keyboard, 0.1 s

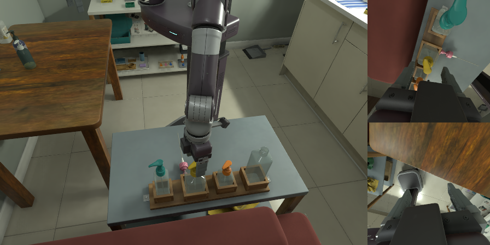R -508 419 1160, 0 100 0, -68 0 73, 94. L 39 609 418, -1 100 -1, -33 1 94, 69. Camera 789, 0 72 69, 100 0 0

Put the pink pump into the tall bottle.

L> a3 r15 w7 q7
